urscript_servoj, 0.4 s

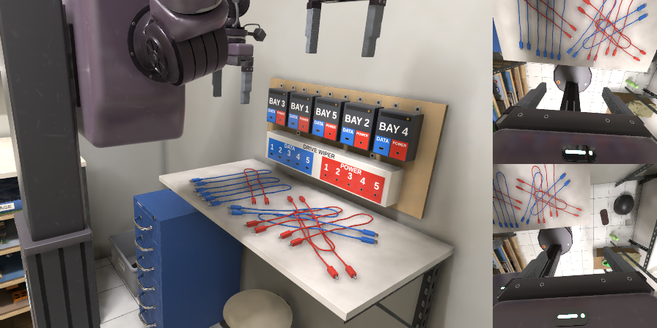R joints 19 146 14 122 -84 64 124, 303 -319 455, 0 0 -100, 0 -100 0, 110. L joints 156 13 -114 125 -44 48 -152, 304 -3 333, 0 0 -100, 0 -100 0, 110. Torso joints 767. Base. Camera -198 -738 453, 58 75 -31, 80 -59 5
servoj([0.3279, 2.5432, 0.2492, 2.1360, -1.4654, 1.1132, 2.1591]) # right
rq_move(0) # right
servoj([2.7149, 0.2327, -1.9847, 2.1732, -0.7678, 0.8375, -2.6507]) # left
rq_move(0) # left
set_torso([0.767])
set_base([0.000, 0.000, 0.0000])

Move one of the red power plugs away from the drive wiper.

servoj([0.3217, 2.5421, 0.2440, 2.1308, -1.4628, 1.1086, 2.1558]) # right
servoj([2.7113, 0.2253, -1.9874, 2.1652, -0.7670, 0.8379, -2.6531]) # left
set_base([0.000, 0.000, -0.0002])
